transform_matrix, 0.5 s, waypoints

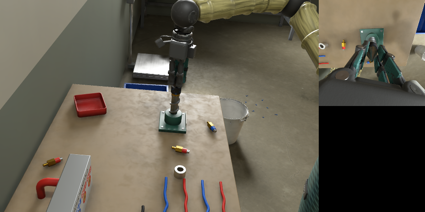R 666 -216 191, 1 1 -100, -1 -100 -1, 25. Camera 383 778 751, 27 -79 -55, -93 -36 7
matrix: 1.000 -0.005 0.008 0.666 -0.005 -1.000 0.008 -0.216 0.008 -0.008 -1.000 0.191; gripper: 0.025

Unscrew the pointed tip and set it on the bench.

matrix: 0.996 -0.089 0.000 0.664 -0.089 -0.996 0.007 -0.214 0.000 -0.007 -1.000 0.191; gripper: 0.038
